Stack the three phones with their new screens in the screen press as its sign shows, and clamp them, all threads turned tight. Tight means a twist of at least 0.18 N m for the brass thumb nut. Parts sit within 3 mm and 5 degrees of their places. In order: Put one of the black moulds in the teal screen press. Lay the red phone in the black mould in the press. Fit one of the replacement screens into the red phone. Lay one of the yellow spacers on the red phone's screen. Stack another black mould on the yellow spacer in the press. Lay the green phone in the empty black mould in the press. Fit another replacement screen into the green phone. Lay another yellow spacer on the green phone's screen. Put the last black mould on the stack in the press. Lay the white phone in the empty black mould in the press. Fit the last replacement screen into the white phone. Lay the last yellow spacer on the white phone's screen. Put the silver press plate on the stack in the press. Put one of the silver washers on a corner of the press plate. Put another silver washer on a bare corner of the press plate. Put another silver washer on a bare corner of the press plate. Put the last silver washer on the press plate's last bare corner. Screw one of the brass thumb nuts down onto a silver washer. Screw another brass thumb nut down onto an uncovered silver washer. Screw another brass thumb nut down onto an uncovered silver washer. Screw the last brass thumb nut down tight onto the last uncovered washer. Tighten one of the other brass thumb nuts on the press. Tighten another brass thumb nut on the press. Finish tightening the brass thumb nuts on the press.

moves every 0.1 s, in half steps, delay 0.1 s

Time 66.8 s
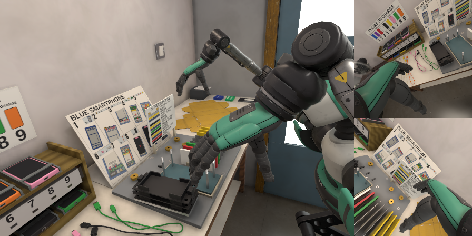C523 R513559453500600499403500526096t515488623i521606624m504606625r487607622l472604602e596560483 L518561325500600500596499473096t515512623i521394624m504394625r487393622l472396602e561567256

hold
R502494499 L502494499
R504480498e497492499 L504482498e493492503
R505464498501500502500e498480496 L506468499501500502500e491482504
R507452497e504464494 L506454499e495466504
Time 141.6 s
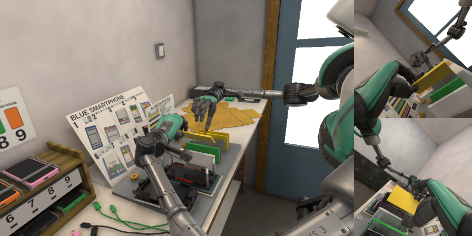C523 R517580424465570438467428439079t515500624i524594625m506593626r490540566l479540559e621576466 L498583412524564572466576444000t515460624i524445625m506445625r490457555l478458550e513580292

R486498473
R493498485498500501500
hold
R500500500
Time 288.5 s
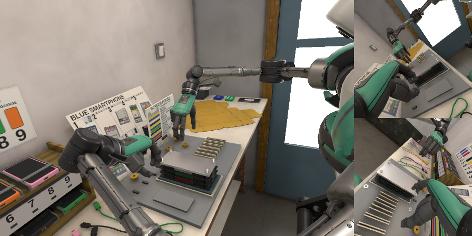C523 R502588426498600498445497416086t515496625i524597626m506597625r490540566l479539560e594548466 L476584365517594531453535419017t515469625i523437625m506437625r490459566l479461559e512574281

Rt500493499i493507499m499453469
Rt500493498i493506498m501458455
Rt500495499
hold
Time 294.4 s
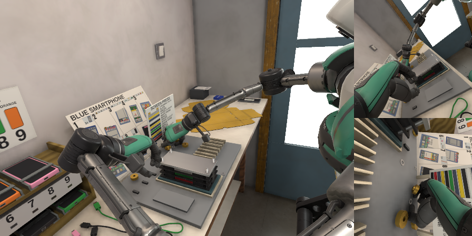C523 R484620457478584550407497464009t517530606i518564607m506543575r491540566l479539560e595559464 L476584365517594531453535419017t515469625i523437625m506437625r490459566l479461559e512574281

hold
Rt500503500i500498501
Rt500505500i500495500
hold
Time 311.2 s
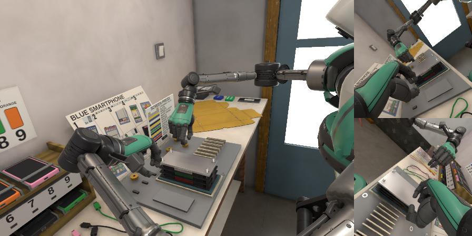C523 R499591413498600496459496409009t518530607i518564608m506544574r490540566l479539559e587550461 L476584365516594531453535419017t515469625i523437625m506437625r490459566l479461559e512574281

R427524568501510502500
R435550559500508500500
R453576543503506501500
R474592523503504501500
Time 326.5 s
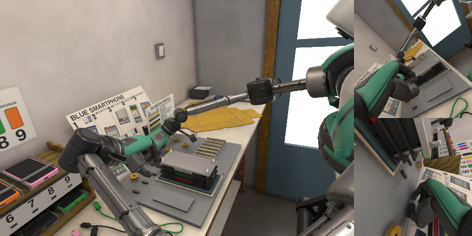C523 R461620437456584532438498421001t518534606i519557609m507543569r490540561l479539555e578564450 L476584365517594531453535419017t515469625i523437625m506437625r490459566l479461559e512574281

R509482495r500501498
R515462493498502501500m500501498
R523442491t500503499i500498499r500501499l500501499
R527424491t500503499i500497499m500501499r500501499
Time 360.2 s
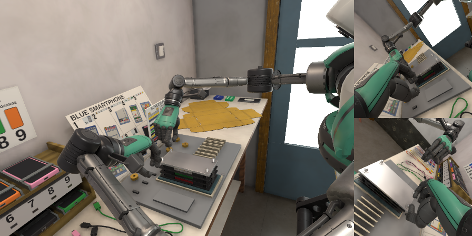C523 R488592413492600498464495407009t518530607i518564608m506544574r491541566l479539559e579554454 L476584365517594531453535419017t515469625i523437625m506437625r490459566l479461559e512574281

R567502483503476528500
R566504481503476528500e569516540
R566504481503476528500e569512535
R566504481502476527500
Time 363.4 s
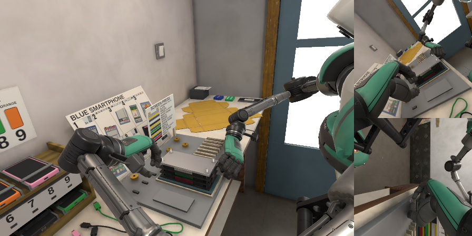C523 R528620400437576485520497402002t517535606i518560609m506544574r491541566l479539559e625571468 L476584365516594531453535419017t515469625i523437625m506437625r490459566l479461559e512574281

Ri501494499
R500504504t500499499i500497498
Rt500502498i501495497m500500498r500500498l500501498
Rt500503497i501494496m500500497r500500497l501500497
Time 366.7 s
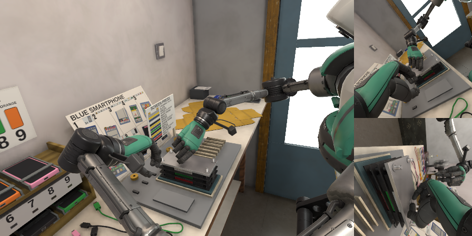C523 R492601402437576515474498403002t517534606i518558608m506544567r490542559l478540554e598568463 L476584365517594531453535419017t515469625i523437625m506437625r490459566l479461559e512574281

Ri500501500
Rt500498500i500502500
Rt500497500i500503500
Rt500496501i499504500
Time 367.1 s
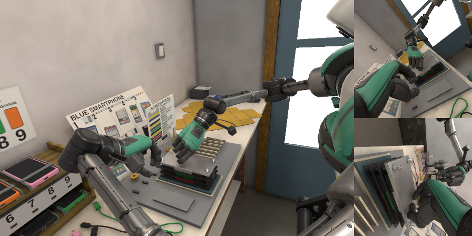C523 R492601402437576515474498403004t517533606i518559608m506544566r490542558l478540553e598568463 L476584365517594531453535419017t515469625i523437625m506437625r490459566l479461559e512574281

Rt500495501i499505500
Rt500496500i499505500
hold
Ri500503501
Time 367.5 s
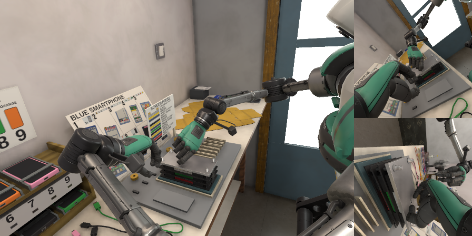C523 R493602402437576515474498403010t516528606i518564607m506544566r490542558l478540553e598568463 L476584365517594531453535419017t515469625i523437625m506437625r490459566l479461559e512574281

Rt501500501i500502501m500500508r500499508l501499507
Rt501501500i500499500
R500496500498500497500t501504499i500496499m500500504r500499504l501500503
R497486499496502490500t501504498i501495498m500500497r500500497l501500497
R497480499493506481500t501504499m500500497r500500497l501500497
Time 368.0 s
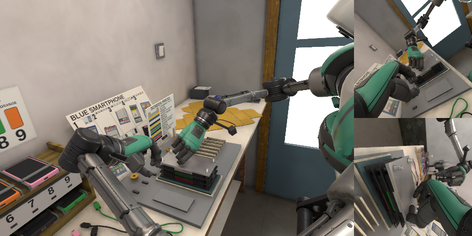C523 R493602402438577515474498403010t517529606i518564607m506543573r490541565l479539559e598568463 L476584365517594531453535419017t515469625i523437625m506437625r490459566l479461559e512574281

R497484499489510474500t500499501i499502501m500500502r500500502l500500502e475478494
R500490500486512469500i499504502m500499503l500499502
R498492501486512466500m500500503r500500502l500500502
R498496501485512464500m500501502r499500501l500500501
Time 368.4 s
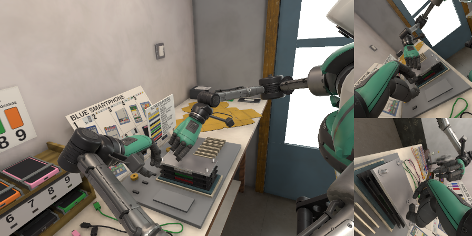C523 R493599401452587512468495405007t517531606i518563607m506543572r491540565l479539558e593564461 L476584365516594531453535419017t515469625i523437625m506437625r490459566l479461559e512573281

R497494499485512464500
R497496499486510466500l500500501
R497494499486510466500
R500496500486512469500
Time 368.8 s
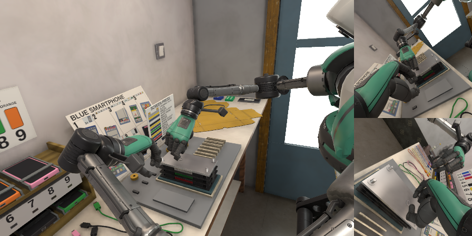C523 R493598401476597505460495409009t517530606i518564608m506544574r490540566l479539559e587562458 L476584365517594531453535419017t515469625i523437625m506437625r490459566l479461559e512574281

R500496500488510472500
R498498501492508479500
R498498501495504489500
R500498500497502495500
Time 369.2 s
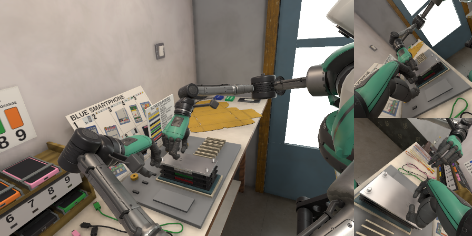C523 R494598401496600498453496412009t517530606i518564608m506544574r490540566l479539559e582561454 L476584365517594531453535419017t515469625i523437625m506437625r490459566l479461559e512574281

R500500500
hold
hold
hold
R501512502
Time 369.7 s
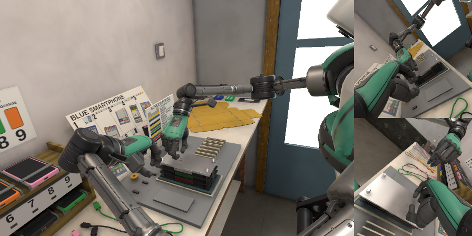C523 R494598401498600496452496413009t517530606i518564608m506544574r490540566l479539559e581562454 L476584365517594531453535419017t515469625i523437625m506437625r490459566l479461559e512574281

R502522503502500499500
R502526503
R500518500
R500510500
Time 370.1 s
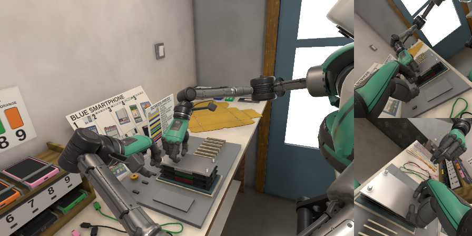C523 R494602401499600497452497413009t517530606i518564608m506544574r490540566l479539559e582563454 L476584365517594531453535419017t515469625i523437625m506437625r490459566l479461559e512574281

hold
hold
Rt500505500i500495500
R500502500
hold
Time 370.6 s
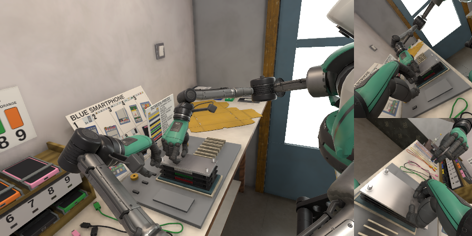C523 R494603401498600497452497413008t517531606i518564608m506544574r490540566l479539559e582563453 L476584365517594531453535419017t515469625i523437625m506437625r490459566l479461559e512574281

Ri500495500
hold
Rt500497500i500499500
Rt500500498i500498498m500500499r500500499l500500499
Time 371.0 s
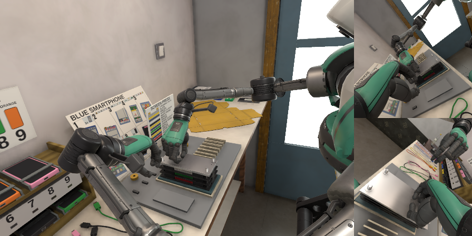C523 R494603401498600497452496413002t517534606i518559608m506544574r490540566l479539559e582563453 L476584365517594531453535419017t515469625i523437625m506437625r490459566l479461559e512574281

Rt501503498i501497498m500500497r500500497l500500497
Ri501495498l501500497
Rt501504499m500500497r500500497
Rm500500497r500500497l501501498
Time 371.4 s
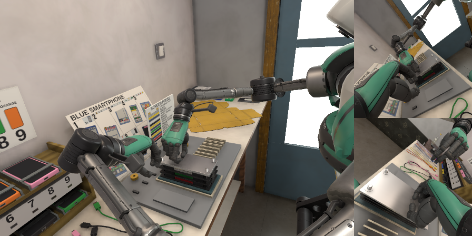C523 R494603401498600497452497413003t518534606i519559607m507544572r490540563l479539557e582563453 L476584365517594531453535419017t515469625i523437625m506437625r490459566l479461559e512574281

Rm500500497l501501498
Rm500500497r500500497l500500498
R500494500m500500497r500501497l500500498
R500486500501500502500
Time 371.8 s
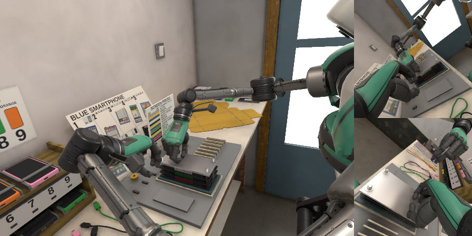C523 R494603401498600497452497413003t518534606i519559608m507544568r490540561l479540555e582563453 L476584365517594531453535419017t515469625i523437625m506437625r490459566l479461559e512574281

R495474499499498503500m500500497r500501497l500501498
R484468500499496503500
R461472501500488500500
R434486500500480500500t500504498m500501498r500501499l500501499
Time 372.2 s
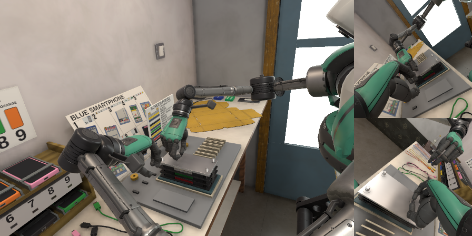C523 R492598401497600497453496412003t518534606i518558608m507544565r490541557l478541552e580562453 L476584365517594531453535419017t515469625i523437625m506437625r490459566l479461559e512574281

R429500499500478500500
R443510499500482500500
R465510500501488502500r500501499
hold
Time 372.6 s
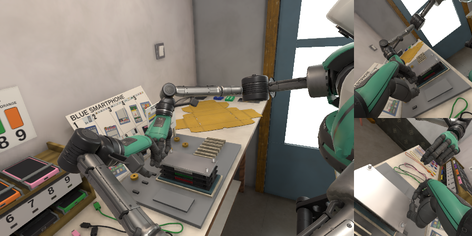C523 R480598401498600496465496406003t517534606i518558608m507545563r490542556l478542551e568558439 L476584365517594531453535419017t515469625i523437625m506437625r490459566l479461559e512574281

hold
hold
hold
R500504500
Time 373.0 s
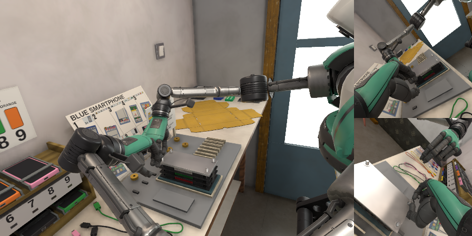C523 R478598402497600496468496406003t517534606i518558608m507545563r490543556l478542551e566557436 L476584365516594531453535419017t515469625i523437625m506437625r490459566l479461559e512574281

R501506502
R501506502
R500502500
R497502499
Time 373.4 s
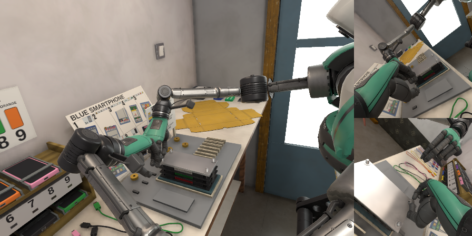C523 R478599402497600496467496406003t517534606i518558608m507545563r490543556l478542551e566558437 L476584365517594531453535419017t515469625i523437625m506437625r490459566l479461559e512574281

R496502498
R501500497
R503498498
R504500500
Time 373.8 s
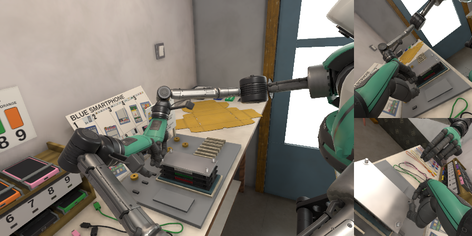C523 R478600401497600496467496406003t517533606i519558608m507545563r490543556l478542551e566558436 L476584365517594531453535419017t515469625i523437625m506437625r490459566l479461559e512574281

R502500503
hold
R499498503
R498500501
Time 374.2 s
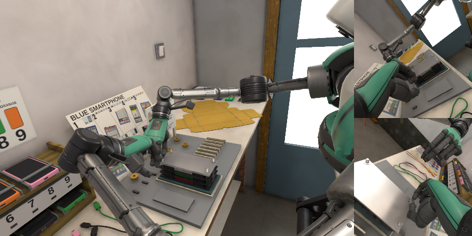C523 R478600402497600496467496406003t517534606i518558608m507545563r490543556l478542551e566558436 L476584365517594531453535419017t515469625i523437625m506437625r490459566l479461559e512574281

R499500498
hold
R502502499
hold
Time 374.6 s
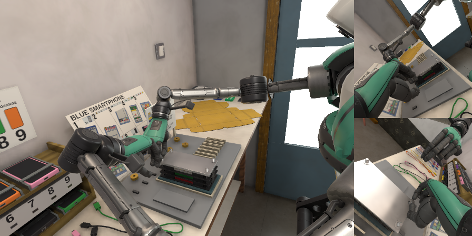C523 R478600402497600496467496406003t517534606i518558608m507545563r490543556l478542551e566558436 L476584365517594531453535419017t515469625i523437625m506437625r490459566l479461559e512574281

hold
hold
R500502500
R500506500
R500508500
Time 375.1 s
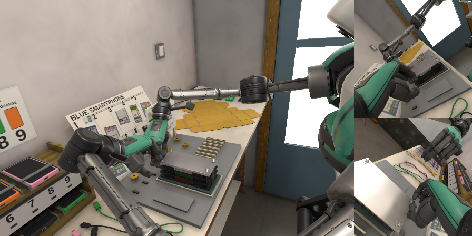C523 R478601402497600496467496406003t517534606i518558608m507545563r490543556l478542551e566558436 L476584365517594531453535419017t515469625i523437625m506437625r490459566l479461559e512574281

R500508500
hold
hold
hold
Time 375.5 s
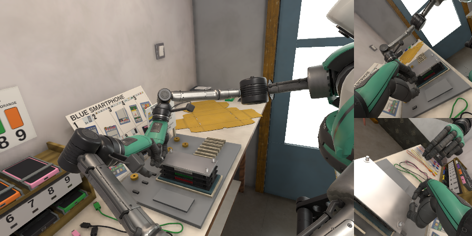C523 R478602402497600496467496406003t517534606i518558608m507545563r490543556l478542551e566559436 L476584365517594531453535419017t515469625i523437625m506437625r490459566l479461559e512574281

Rt500502499i500498499
Rt499500500i500499500
Rt500499500i500501500
Rt500498500i500502500
Rt501497500i500503500
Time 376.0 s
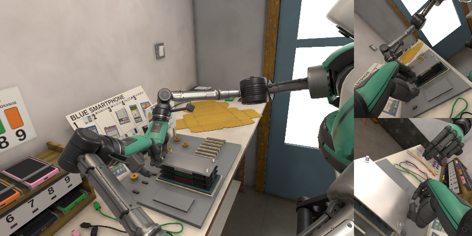C523 R478602402497600496467496406004t517533606i518559608m507545563r490543556l478542551e566559436 L476584365517594531453535419017t515469625i523437625m506437625r490459566l479461559e512574281

Rt500499500m500499505r500498503l500500502
Rm500498507r500498506l500499503
Ri500501500m500498508r500499505
Rm500500506r500500503l501498505
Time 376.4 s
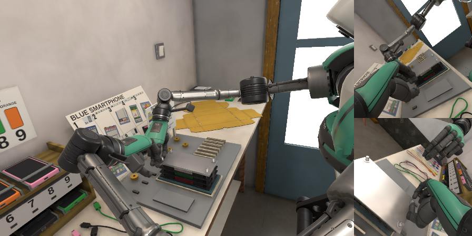C523 R478602402497600496467496406006t517531606i518561608m507543568r490541560l478541553e566559436 L476584365517594531453535419017t515469625i523437625m506437625r490459566l479461559e512574281

Rm500501504r500500502l501499503
Rr500500502l500500503
R502486499m500500502r500500502l500500502
R500462500r500500502
